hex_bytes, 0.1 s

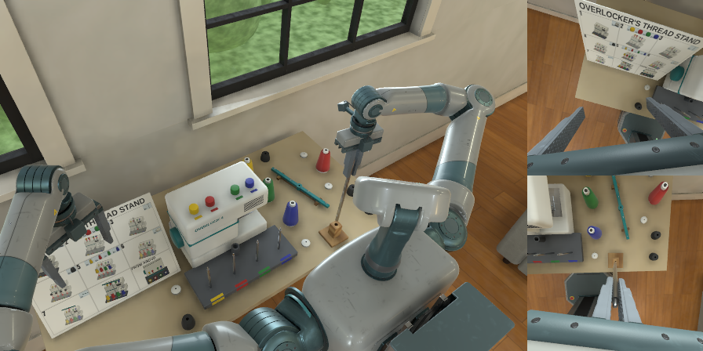R 290 862 849, 0 100 0, 91 0 40, 11. L -395 806 492, 0 100 0, 53 0 85, 128. Base. Camera 1204, 2 72 69, 100 -3 0

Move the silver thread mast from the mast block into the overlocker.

83772574E800800800FEF7FC8057FD800800800000800800800
